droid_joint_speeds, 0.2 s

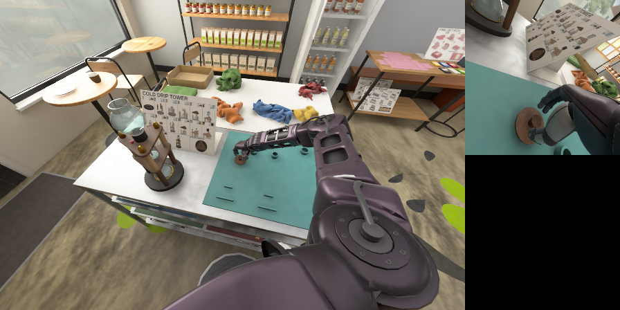R joints 71 53 -115 76 59 -14 37, 538 -301 872, 0 0 -100, 97 26 0, 36, tips 13 15 104, 20 64 106, 5 63 105, -9 34 56, -18 33 50. Torso joints 792. Base. Head -28 52. Camera 118 -38 1507, 55 -29 -78, -46 -89 0

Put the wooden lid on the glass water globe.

[-0.15, -0.11, 0.02, -0.20, -0.01, 0.12, 0.00, 0.83, 0.000, 0.047, 0.000, 0.000, -0.050, 0.000, 0.000, -0.047, 0.000, 0.000, 0.000, 0.000, 0.000, 0.000, 0.000, 0.000, 0.000, 0.000, 0.00, 0.00, 0.00]
